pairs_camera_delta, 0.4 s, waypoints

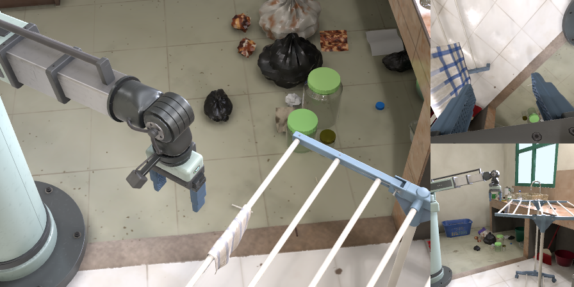R -69 93 1360, 4 62 78, -83 -41 37, 79. Camera 2032, -3 -62 -78

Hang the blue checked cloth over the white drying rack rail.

position x=-31 y=-33 z=-10 rotation rx=+0.1 ry=-0.7 rz=-0.6 grip=+15
